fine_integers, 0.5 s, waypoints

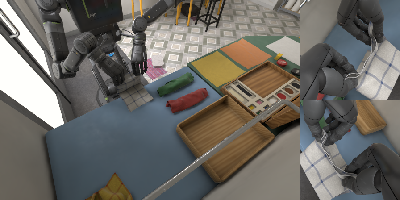R 475 -84 127, 4 5 -100, 85 52 6, 0, tips 15 38 126, 22 53 126, 4 51 127, -12 47 122, -28 49 109. L 475 13 128, 16 -9 -98, -80 56 -19, 0, tips 16 -38 124, 21 -53 126, 4 -50 125, -12 -47 122, -28 -50 109. Base. Camera 985 -205 663, -50 28 -82, 52 85 -2
47476,-8382,12741,15333,27295,963,0,1534,3759,12567,2200,5266,12630,433,5064,12670,-1245,4689,12202,-2761,4917,10945,47497,1335,12792,-14009,26856,-2416,0,1576,-3847,12427,2139,-5314,12585,372,-5036,12504,-1215,-4673,12185,-2799,-4957,10919,0,0,0

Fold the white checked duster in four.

50392,-8404,10241,16439,28601,-1493,40,1632,5549,11964,2036,4200,12233,464,4471,12386,-1245,4684,12202,-2768,4911,10945,51100,1479,9792,-13695,27840,-37,3,1626,-5096,12029,2029,-4468,12291,451,-4630,12331,-1216,-4668,12186,-2788,-4980,10919,27,0,0
